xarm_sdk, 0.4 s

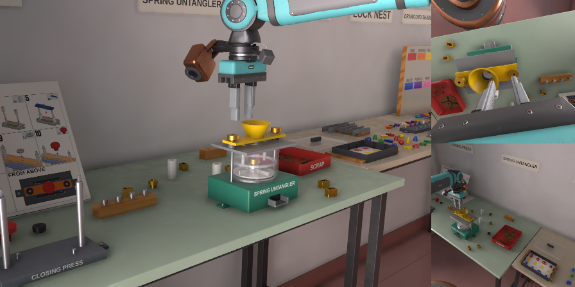R 546 174 210, 0 -1 -100, -3 100 -1, 34. Camera -207 982 396, 70 -68 -23, -69 -72 2
arm.set_servo_cartesian([546.4, 173.6, 209.8, -179.5, -0.2, -178.4])
arm.set_gripper_position(266)

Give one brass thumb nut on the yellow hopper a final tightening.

arm.set_servo_cartesian([547.2, 200.5, 167.4, -180.0, -0.5, -147.1])
